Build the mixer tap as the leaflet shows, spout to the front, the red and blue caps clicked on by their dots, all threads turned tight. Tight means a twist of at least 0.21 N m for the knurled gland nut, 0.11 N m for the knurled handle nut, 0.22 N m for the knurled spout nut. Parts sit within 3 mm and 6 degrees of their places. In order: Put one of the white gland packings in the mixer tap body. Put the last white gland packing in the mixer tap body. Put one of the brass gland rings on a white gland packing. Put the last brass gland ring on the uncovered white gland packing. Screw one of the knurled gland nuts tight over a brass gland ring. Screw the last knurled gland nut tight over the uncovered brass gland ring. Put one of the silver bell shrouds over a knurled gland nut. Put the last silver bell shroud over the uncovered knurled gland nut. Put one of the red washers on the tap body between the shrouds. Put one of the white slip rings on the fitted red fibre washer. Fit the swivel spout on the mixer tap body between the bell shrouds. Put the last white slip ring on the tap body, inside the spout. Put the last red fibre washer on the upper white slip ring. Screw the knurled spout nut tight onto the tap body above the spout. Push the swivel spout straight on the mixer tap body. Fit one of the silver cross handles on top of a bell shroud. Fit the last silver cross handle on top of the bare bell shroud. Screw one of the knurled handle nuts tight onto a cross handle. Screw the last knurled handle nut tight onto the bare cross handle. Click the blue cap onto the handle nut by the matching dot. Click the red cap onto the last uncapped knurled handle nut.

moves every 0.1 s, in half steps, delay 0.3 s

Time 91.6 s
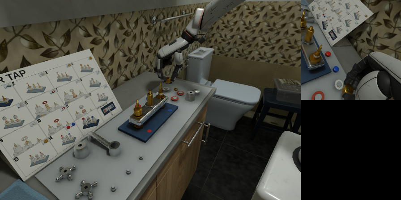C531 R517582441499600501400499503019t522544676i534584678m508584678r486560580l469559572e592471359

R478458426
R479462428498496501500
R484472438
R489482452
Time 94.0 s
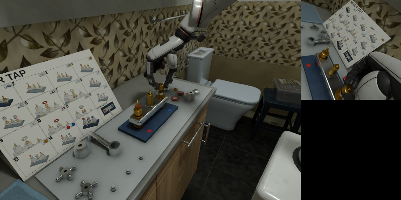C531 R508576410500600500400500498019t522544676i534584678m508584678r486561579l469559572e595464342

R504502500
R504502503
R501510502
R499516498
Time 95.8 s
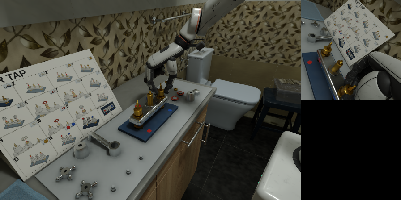C531 R508582410500600500400500498024t521540677i534585678m508585678r486561579l469559572e593465344

R527498526t500498500r500498505l500498504
R519498537t500500501i499503500m501504500r500497510l501497508
R502500535t500502500i498496499l501499505
R483500515i498493498r500500505l500500504
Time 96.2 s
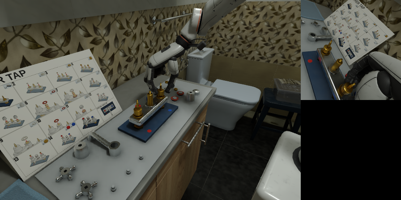C531 R511582413499600500400499498035t521538676i535597679m508592678r486560583l469558575e594465345

R469498491i499495499r500500503l500500502
R472496476t500501500i500499500r500500503l500500502
R488498468l501500502
R499498462r500499502l501500502
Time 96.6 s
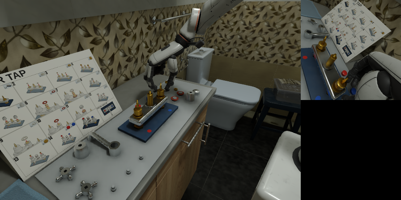C531 R507582416500600499400500498032t521540677i533592678m509593678r486558591l469556581e591467348

R501498454
R503500453t506505499l500499501
R507500461t507509499l500499501
R521500471t505509499
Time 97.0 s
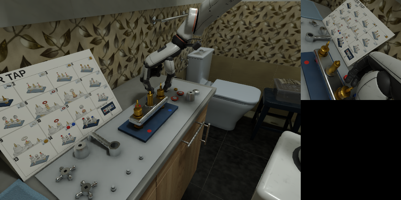C531 R506582409500600500400500498037t516534677i534592678m509593678r486557594l470556584e593465344

R536498483t501502500
R532498506t499499500
R516498528t498498500
R506500551
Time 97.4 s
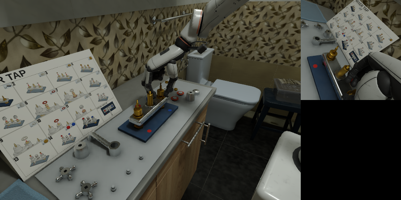C531 R510582403499600500400499498028t523543676i534592678m509593678r486557594l470555585e596463339

R505502567t499499500m499494498
R502502560m499491497
R496500545
R481498516i498492498m500500501
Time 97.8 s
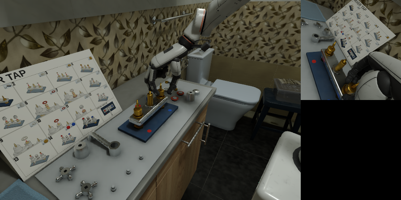C531 R511582411499600499400499497034t522541676i535597679m509595679r486557594l470555585e594465344

R469498491i499494499m500501501
R472498476i500499500
R486498469i500501500
R499498462
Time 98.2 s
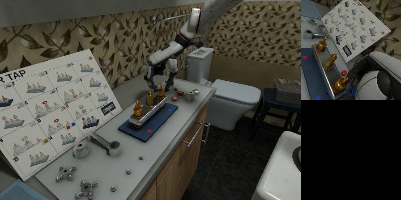C531 R507583416500600499400500498030t521540676i533591677m509592678r486557594l470555585e591467348

R501498454i500501500
R503500453t507505500m500501500
R507498461t508509500
R522498473t505509499
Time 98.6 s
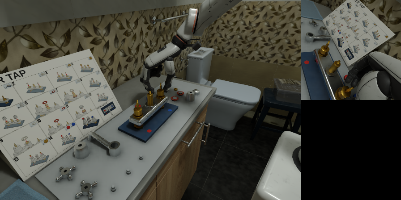C531 R506583409500600500400500498037t516533677i533592678m509592678r486557594l470555585e593465344

R537498485t500502500
R532500506t498499500
R516500528t498498500
R506500551m500498499
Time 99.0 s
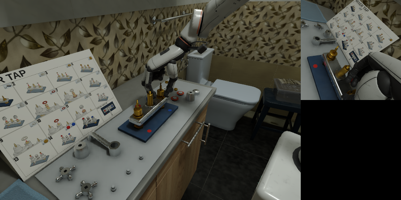C531 R510583403499600500400499498029t523543677i533592678m509593678r486557594l470555585e596462339

R504500568m499494498
R502502560m499491497
R498500544m500495498
R481500516i499492499m500499500
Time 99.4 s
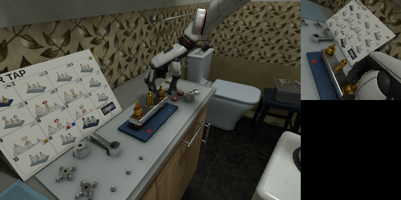C531 R511583411499600499400499497035t522541677i535598679m509595679r486557594l470555585e594465344

R468498494i499493499m500501501
R473498478i500499500
R486498469i500501500
R498498461
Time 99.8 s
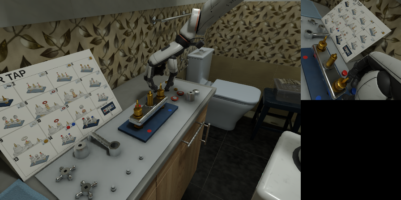C531 R507583416500600499400500498029t522541677i533591678m509592677r486557594l470555585e591467348

R501498454
R503500453t507505499
R505498461t507508499
R522498473t504508499
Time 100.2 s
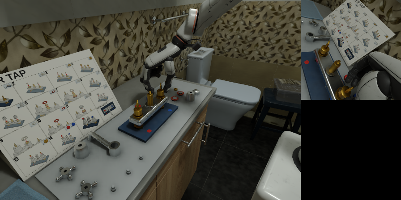C531 R506583409500600500400500498037t516534677i533592678m509592678r486557594l470555585e593465344

R537500485t500502500
R532500506t499499500
R513498525t498498500
R492500536
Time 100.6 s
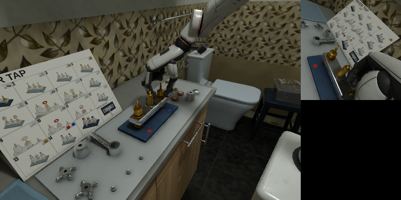C531 R510583403499600500400499498028t523542676i533592678m509592678r486557594l470555585e596463339

R479500538
R485500523m499495498
R495498507m500498499
Rm501500500
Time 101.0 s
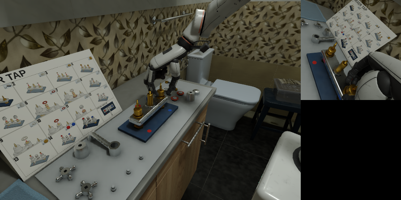C531 R509583409500600500400500498031t521541676i533592678m509594678r486557594l470555585e594464343

Rm500501500
R504498500
R515498512
R525496527
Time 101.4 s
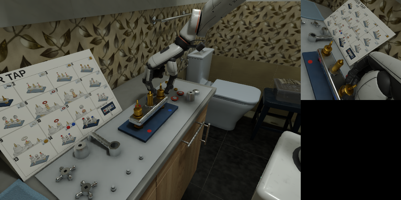C531 R508583410500600500400500498031t521540676i533592678m509592678r486557594l470555585e593465344

R518498536
R504500534
R482500514i499492498
R467498492i499494499
